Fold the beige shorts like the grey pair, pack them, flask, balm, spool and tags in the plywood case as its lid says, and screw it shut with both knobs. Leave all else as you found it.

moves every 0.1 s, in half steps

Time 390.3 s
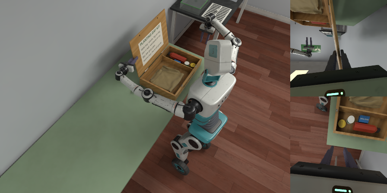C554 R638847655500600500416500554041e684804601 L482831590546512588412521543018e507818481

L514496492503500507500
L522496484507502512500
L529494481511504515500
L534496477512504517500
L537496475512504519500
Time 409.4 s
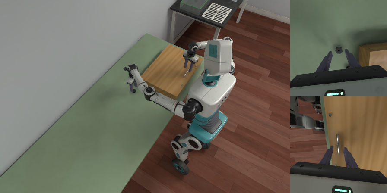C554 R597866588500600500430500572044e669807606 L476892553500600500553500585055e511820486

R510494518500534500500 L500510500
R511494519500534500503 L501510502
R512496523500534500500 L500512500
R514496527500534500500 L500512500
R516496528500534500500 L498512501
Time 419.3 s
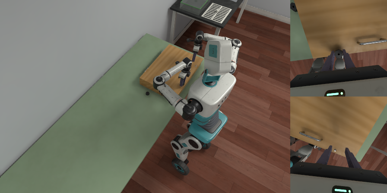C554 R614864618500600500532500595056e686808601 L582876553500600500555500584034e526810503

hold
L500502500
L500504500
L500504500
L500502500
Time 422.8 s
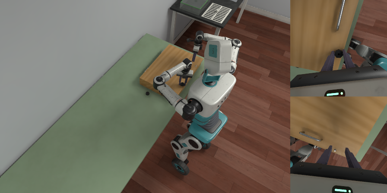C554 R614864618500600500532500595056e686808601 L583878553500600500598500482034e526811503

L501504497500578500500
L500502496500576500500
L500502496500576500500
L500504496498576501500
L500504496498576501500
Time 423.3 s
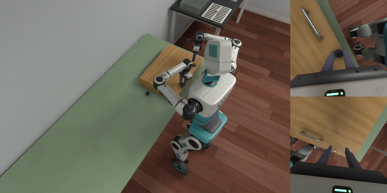C554 R614864618500600500532500595056e686808601 L583878553500600500561500421034e526810503

L500502496500576500500
L500502496498578501500
L498504496498578501500
L498504496500576500500
L498504494500576500500
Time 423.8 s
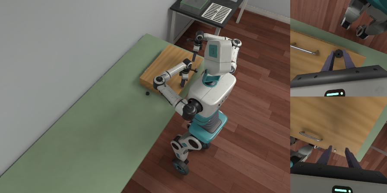C554 R614864618500600500532500595056e686808601 L583878553500600500484500401034e526810503

L498504494500576500500
L498504496500576500500
L497504497500576500500
L497504497500576500500
L497504497501576502500
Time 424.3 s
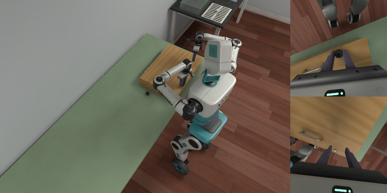C554 R614864618500600500532500595056e686808601 L583878553500600500422500437034e526810503

L497504497501576502500
L497504497500576500500
L497504497500576500500
L497504497500578500500
L497504497500570500500
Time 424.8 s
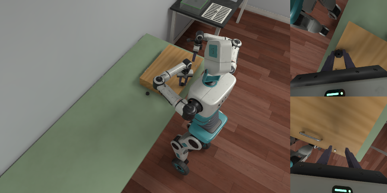C554 R614864618500600500532500595056e686808601 L583878553500600500400500505034e526810503

L497504499500554500500
L497504499500534500500
L497504499500516500500
hold
hold
L497504499500498500504
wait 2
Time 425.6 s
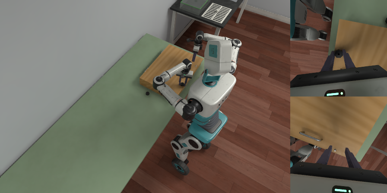C554 R614863618500600500532500595056e686808601 L582878553500600500404500526034e526810503

hold
hold
hold
hold
L500500500500500500518
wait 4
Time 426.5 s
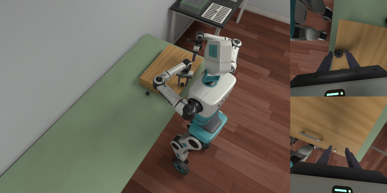C554 R614863618500600500532500595056e686808601 L582878553500600500404500526052e526810503

L500500500500478500500
L500500500500430500500
L500500500500396500500
L500500500500386500500
L500500500500384500500
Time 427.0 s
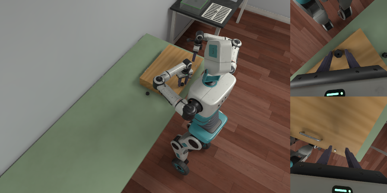C554 R614863618500600500532500595056e686808601 L582878553500600501409500459052e526810503

L500500500500382500500
L500500500500382500500
L500500500499384498500
L500500500499384498500
L500500500500382500500
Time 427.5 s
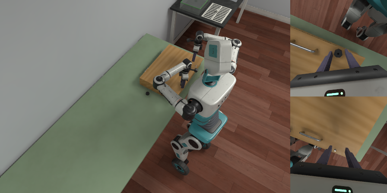C554 R614863618500600500532500595056e686808601 L582878553500600500509500400052e526809503

L500500500500384500500
L500500500500384500500
L498500501500382500500
L500500500500384500500
L500500500500406500500
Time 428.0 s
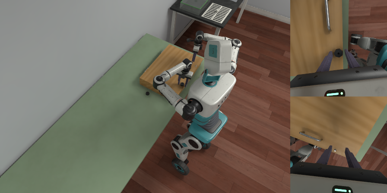C554 R614864618500600500532500595056e686808601 L582878553500600500593500462052e526809503

L500500500500452500500
hold
hold
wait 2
L499500498500500500493
hold
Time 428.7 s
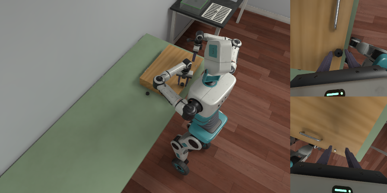C554 R614864618500600500532500595056e686808601 L582878552500600500597500474052e526809503

L500500500
hold
hold
L500500500500500500493
hold
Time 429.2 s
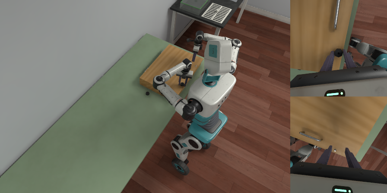C554 R614864618500600500532500595056e686808601 L582878553500600500597500474038e526809503

L500500500500500500493
hold
L500500500500500500493
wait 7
L500500500500506500500
L500500500500518500500
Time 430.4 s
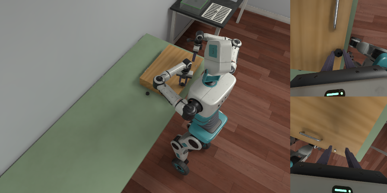C554 R614864618500600500532500595056e686808601 L582878552500600500595500470034e526809503

L500500500500528500500
L500500500500530500500
L500500500500530500500
L500500500500530500500
L500500500500530500500
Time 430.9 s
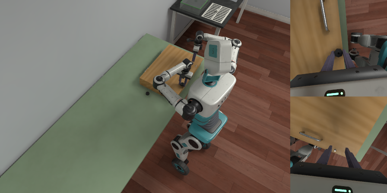C554 R614864618500600500532500595056e686808601 L582878553500600500583500444034e526809503

L500500500500530500500
L500500500500530500500
L500500500500530500500
L500500500500530500500
L500500500500530500500
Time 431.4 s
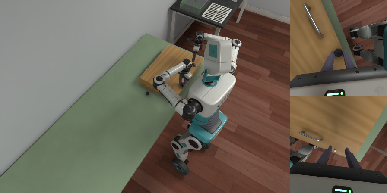C554 R614864618500600500532500595056e686808601 L582878553500600500563500423034e526809503

L502500499500530500500
L502500499500530500500
L503500501500530500500
L501500502500530500500
L501500502502530499500
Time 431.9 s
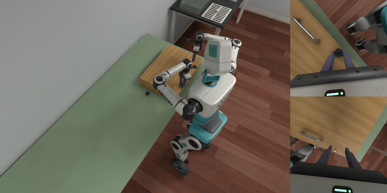C554 R614863618500600500532500595056e686808601 L582878553500600500538500408034e526809503

L501500502502530499500
L501500502500524500500
hold
hold
L502500499500504500500
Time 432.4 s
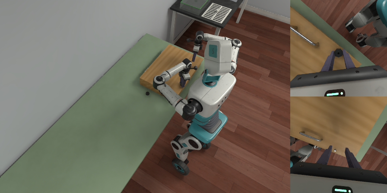C554 R614863618500600500532500595056e686808601 L582878553500600500525500403034e526809503

L500500500502530499500
L501500502502560499500
L501500502500574500500
L501500502500578500500
L501500502502580499500
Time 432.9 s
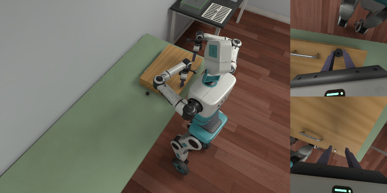C554 R614864618500600500532500595056e686808601 L582878553500600500465500406034e526809503

L501500502502580499500
L503500501500578500500
L503500501500578500500
L503500501502578499500
L503500501502578499500
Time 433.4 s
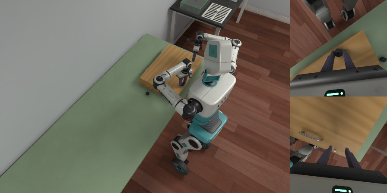C554 R614864618500600500532500595056e686808601 L582878554500600500410500456034e526809503

L503500501500578500500
L503500501500578500500
L503500501502578499500
L502500499502580499500
L502500499500576500500
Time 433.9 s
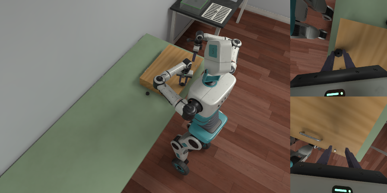C554 R614864618500600500532500595056e686808601 L583878554500600501404500530034e526809503

L502500499500548500500
hold
hold
L500500500500500500518
hold
hold
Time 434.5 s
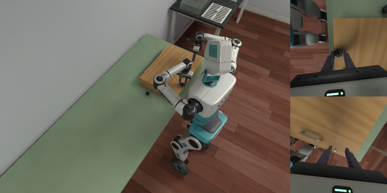C554 R614864618500600500532500595056e686808601 L583878554500600500410500543037e527809503

hold
hold
hold
hold
L500500500500478500500
L499500498500430500500
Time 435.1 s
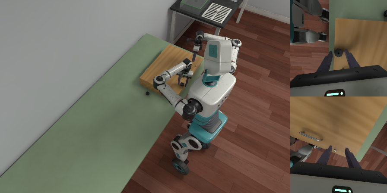C554 R614864618500600500532500595056e686808601 L583878554500600500404500529052e527809503

L499500498500396500500
L497500499500386500500
L499500498500384500500
L499500498500382500500
L500500500500382500500
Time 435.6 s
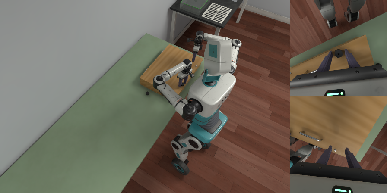C554 R614864618500600500532500595056e686808601 L583878553499600501431500427052e526809503

L500500500499384498500
L500500500499384498500
L500500500500382500500
L500500500500384500500
L500500500500384500500
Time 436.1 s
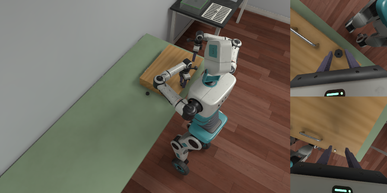C554 R614864618500600500532500595056e686808601 L583878553500600500535500406052e526809503

L499500498500384500500
L500500500500384500500
L498500501500406500500
L500500500500452500500
hold
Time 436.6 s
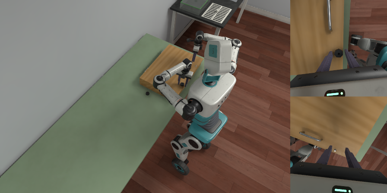C554 R614864618500600500532500595056e686808601 L582878553500600500590500457052e526808503

hold
hold
hold
L500500500500500500493
hold
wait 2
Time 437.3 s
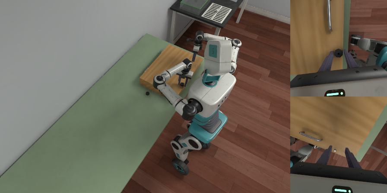C554 R614864618500600500532500595056e686808601 L583878553500600500591500457045e526808503

L500500500500500500493
hold
L500500500500500500493
hold
L500500500500500500493
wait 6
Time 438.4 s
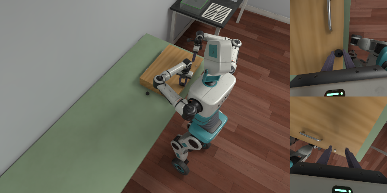C554 R614864618500600500532500595056e686808601 L582878553500600500591500458034e526808503

L500500500500516500500
L500500500500546500500
L500500500500568500500
L500500500500576500500
L500500500500578500500
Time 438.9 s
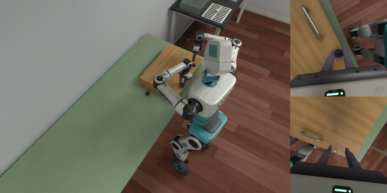C554 R614864618500600500532500595056e686808601 L582878553500600500556500417034e526808503

L500500500500578500500
L500500500500578500500
L500500500500578500500
L500500500500578500500
L500500500500578500500
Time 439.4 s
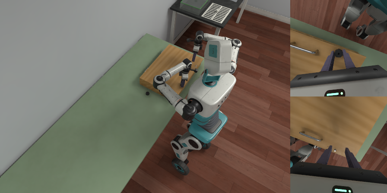C554 R614864618500600500532500595056e686808601 L582879553500600500485500401034e526809503

L500500500500578500500
L500500500500578500500
L500500500500576500500
L500500500500576500500
L500500500500578500500
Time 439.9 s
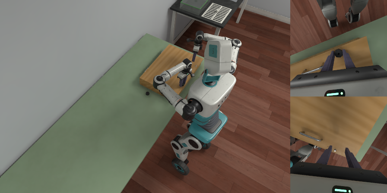C554 R614864618500600500532500595056e686808601 L582879553500600500422500438034e526809503

L500500500500578500500
L500500500500578500500
L500500500500578500500
L500500500500578500500
L500500500500578500500
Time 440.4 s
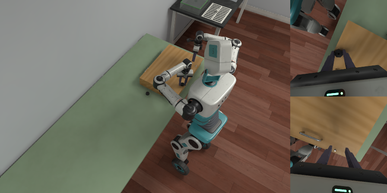C554 R614864618500600500532500595056e686808601 L583879553500600500400500508034e526809503

L500500500500576500500
L500500500500562500500
L500500500500532500500
hold
hold
L500500500500500500518
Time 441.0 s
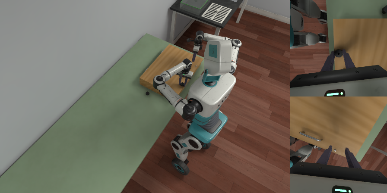C554 R614864618500600500532500595056e686808601 L583879553500600500410500543034e526809503

hold
hold
hold
hold
hold
L500500500500478500500
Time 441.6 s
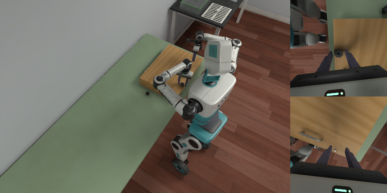C554 R614864618500600500532500595056e686808601 L583879553500600500410500543052e526809503

L500500500500430500500
L500500500500396500500
L500500500500386500500
L500500500500384500500
L499500498500382500500
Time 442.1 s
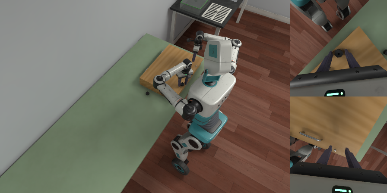C554 R614864618500600500532500595056e686808601 L583879553500600500411500455052e526809503

L499500498500382500500
L500500500499384498500
L501500502499384498500
L500500500500384500500
L500500500500384500500
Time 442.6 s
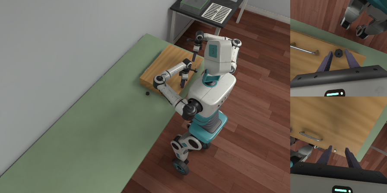C554 R614864618500600500532500595056e686808601 L583879553500600500502500400052e526808503

L500500500500382500500
L498500501500382500500
L500500500500384500500
L500500500500406500500
L502500499500454500500
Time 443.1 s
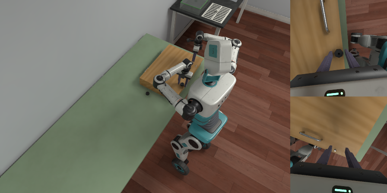C554 R614864618500600500532500595056e686808601 L582879553500600500588500453052e526807503

L502500499500488500500
hold
L501500502
hold
L500500500
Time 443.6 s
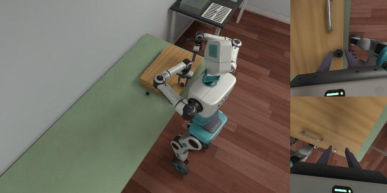C554 R614864618500600500532500595056e686808601 L583879553500600500590500457052e527807503

hold
hold
L500500500500500500493
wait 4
L500500500500500500493
hold
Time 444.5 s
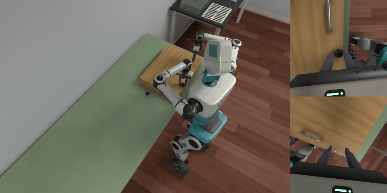C554 R614864618500600500532500595056e686808601 L583879553500600500590500457038e526807503

L500500500500500500493
hold
L500500500500500500493
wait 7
L500500500500516500500
L500500500500546500500
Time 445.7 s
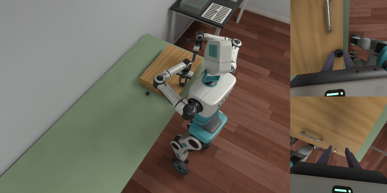C554 R614864618500600500532500595056e686808601 L583879553500600500588500453034e526807503

L500500500500568500500
L500500500500576500500
L500500500500578500500
L500500500500578500500
L500500500500578500500
